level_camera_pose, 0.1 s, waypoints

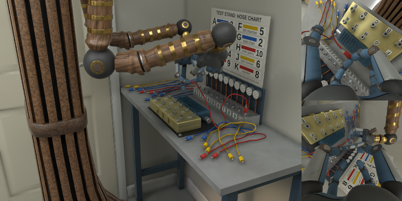R 200 349 1248, -10 56 82, 65 -59 48, 52, tips 0 -35 179, 36 0 179, 0 36 179, -36 0 179. L 181 499 1416, 10 87 -49, -97 -4 -25, 0, tips 0 10 161, 116 1 177, 1 -8 159, -115 0 177. Camera 1485, -1 38 93, 100 3 0
R550587562490556582565441548052t500500500i500500500m500500500r500500500 L545625604510587451403496475000t500500500i500500500m500500500r500500500

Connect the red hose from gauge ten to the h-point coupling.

R550588563490556582565441548052m500499500r500500501 L546619594510575435401499484000t500484486i499499500m500522480r501500500
